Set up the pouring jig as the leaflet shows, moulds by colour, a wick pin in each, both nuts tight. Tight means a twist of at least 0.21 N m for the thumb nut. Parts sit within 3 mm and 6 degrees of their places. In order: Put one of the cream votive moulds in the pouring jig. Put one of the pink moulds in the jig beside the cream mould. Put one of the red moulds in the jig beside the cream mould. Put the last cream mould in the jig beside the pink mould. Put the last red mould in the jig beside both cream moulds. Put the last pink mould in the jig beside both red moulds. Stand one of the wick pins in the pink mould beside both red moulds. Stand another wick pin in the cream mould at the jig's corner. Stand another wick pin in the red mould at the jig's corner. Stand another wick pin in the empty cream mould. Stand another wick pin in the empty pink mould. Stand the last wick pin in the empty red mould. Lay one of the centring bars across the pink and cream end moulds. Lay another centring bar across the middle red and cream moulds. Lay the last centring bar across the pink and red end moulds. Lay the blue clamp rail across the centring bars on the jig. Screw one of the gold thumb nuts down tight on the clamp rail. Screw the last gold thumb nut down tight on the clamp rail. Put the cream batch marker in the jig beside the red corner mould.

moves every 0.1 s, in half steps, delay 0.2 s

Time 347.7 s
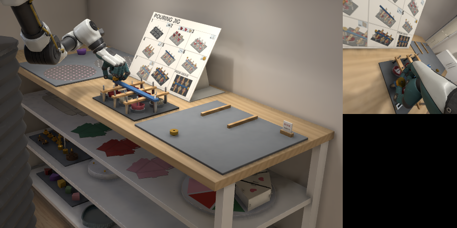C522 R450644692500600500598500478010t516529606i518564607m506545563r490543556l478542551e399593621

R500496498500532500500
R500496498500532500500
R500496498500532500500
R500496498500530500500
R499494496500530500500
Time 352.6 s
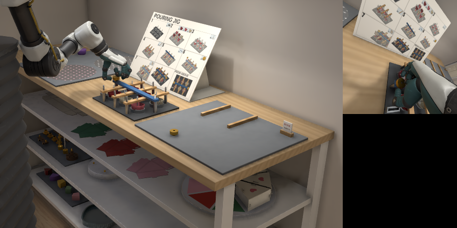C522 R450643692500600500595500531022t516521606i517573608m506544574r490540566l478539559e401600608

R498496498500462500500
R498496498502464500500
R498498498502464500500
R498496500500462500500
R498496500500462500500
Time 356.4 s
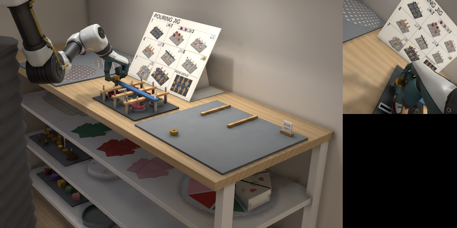C522 R450643692500600500577500564010t517528606i518564608m506544567r491540559l479540554e406603600

R498498500500530500500m500501498r499501499
R498496500500532500500
R498496500500532500500
R498498500498532500500r500501499
R498496498498530498500
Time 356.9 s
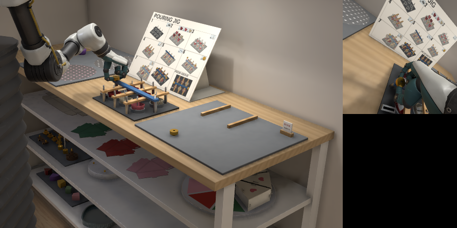C522 R450643692499600501588500548010t515529607i521563608m506545563r490541557l478542551e403602603

R498496498500530498500
R500498498500524500500t507514493r500501499
R500496498500516500500
R500496498500512500500
R500496498500512500500
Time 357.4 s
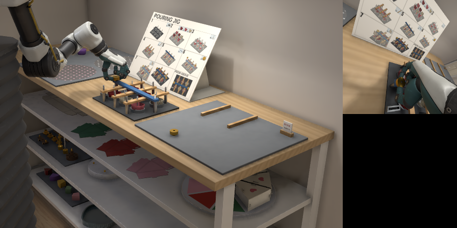C522 R450644692500600500597500525010t513529607i521563608m506545563r490542556l478542551e401600608

R500496500500512500500
R500496500498512500500
R500496498500512500500
R500496498500512500500
R500496498500512500500t508514493
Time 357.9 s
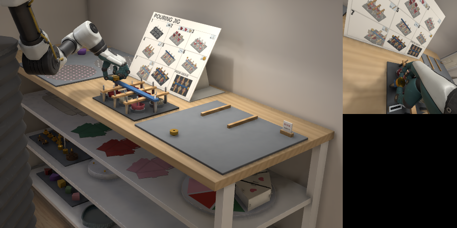C522 R450643692500600500599500516010t514529607i521563608m506545563r490543556l478542551e400599611

R500496498500512500500
R500496498500512500500
R500496498500512500500
R500496498500512500500t509514492
R498496498500500500500
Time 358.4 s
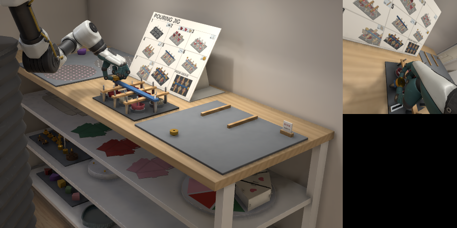C522 R450643692500600500600500507010t514529607i521563608m506545563r490543556l478542551e400598613

hold
hold
hold
Rt509515493
Rt507513494i499485493
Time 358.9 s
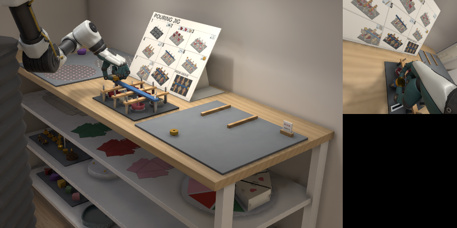C522 R450643691500600500600500506011t515529606i521564608m506545563r490543556l478542551e400598613

Rt504506497i499493497
Rt500499500i501500500
Rt500497500i502502500
Rt500495500i501504500
Rt500490500i499510499m500499504r500499502l500499502
Rt499490501i497510499m500500506r500498506l501497503
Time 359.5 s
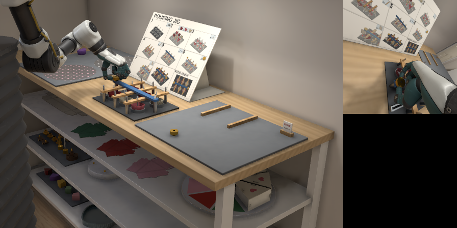C522 R450643691500600500600500506013t515527607i521565608m506545563r490543556l478542551e400598613

Rt501496499i497506499m500500506r500499504l501498505
Ri497501500m500500506r500498504l500499503
R498484500m500499505r500499505l500500502
R498468500t501501500m500499504l500500502
R495458495500494500500r500501503
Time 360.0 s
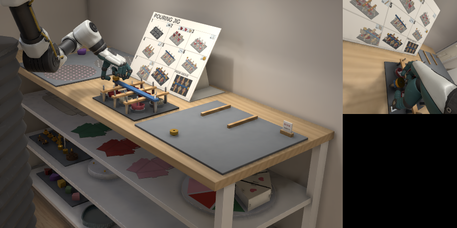C522 R450643691500600500600500505027t516518607i517575607m506544570r490541561l479539555e400598613

R488460488500488500500t500501500m500500501r500500502l500500502
R481470479500480500500r500500501
R475482474500472500500l501500502
R475492474500472500500
R479496477500474498500
